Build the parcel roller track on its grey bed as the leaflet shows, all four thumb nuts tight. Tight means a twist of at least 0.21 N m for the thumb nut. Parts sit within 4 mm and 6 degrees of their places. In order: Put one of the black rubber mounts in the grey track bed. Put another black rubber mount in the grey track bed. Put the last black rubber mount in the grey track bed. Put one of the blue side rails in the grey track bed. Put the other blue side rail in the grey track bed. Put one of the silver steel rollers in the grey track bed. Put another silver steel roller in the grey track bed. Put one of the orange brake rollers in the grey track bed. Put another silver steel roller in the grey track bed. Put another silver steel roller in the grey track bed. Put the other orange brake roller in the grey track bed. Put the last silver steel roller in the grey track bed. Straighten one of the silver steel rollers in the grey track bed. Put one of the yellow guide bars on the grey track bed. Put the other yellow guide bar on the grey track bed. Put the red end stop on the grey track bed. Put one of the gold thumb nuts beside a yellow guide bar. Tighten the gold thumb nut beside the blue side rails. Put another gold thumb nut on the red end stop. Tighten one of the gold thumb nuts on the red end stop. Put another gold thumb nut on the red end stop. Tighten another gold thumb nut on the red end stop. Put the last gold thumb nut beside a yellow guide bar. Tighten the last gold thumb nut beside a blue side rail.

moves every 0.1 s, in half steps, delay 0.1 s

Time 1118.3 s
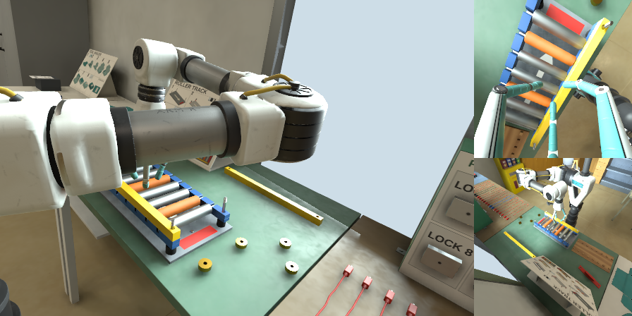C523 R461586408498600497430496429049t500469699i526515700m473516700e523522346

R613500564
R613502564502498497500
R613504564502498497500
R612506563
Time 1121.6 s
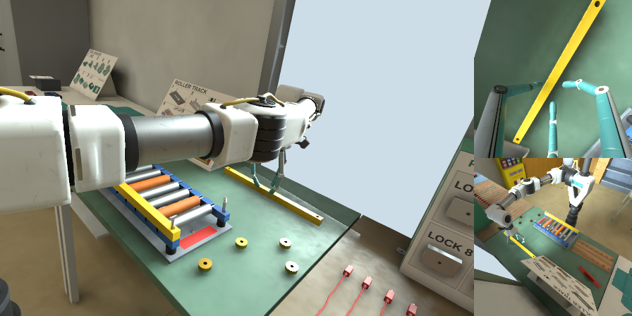C523 R542604449500600500433500425049t500469699i526515700m473516700e513532364

R497522498
hold
hold
Rt500503500i497499500m503498500
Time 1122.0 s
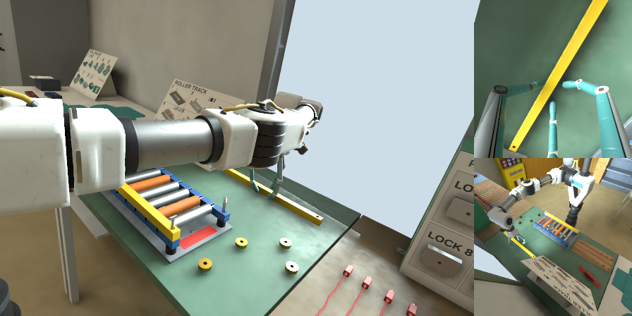C523 R542607449500600500433500425049t500469699i526515700m473516700e513534364

Rt500505500i496498500m505497500
Rt500505500i496497500
Rt500505500i496497500m505497500
Rt500499500i496497500m505497500
Ri496498500m505497500
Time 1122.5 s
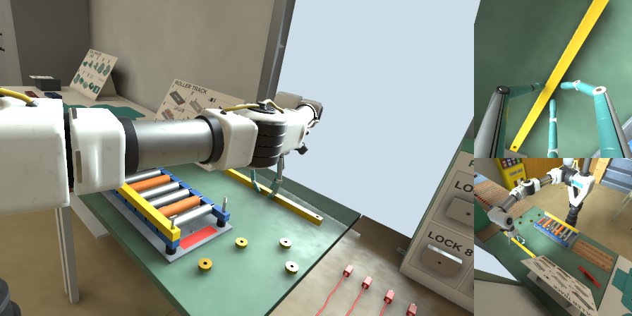C523 R542607449500600500433500425036t500475700i521512700m480512700e513534364

Ri496498500m505497500
Ri496498500m505497500
Ri496498500m505497500
Ri496498500m505497500
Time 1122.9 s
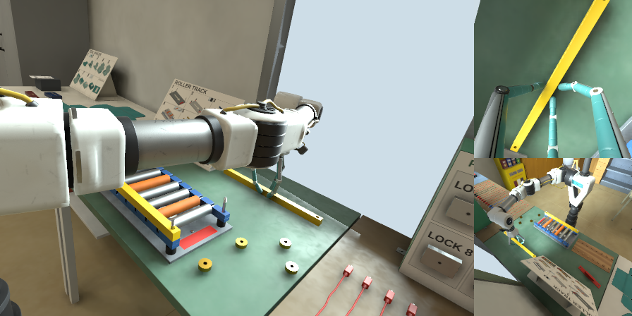C523 R542607449500600500433500425029t500472700i516509699m486508700e513534364

Ri496498500m505497500
Ri496498500m505497500
Ri496498500m505497500
R497498501i496498500m505496500
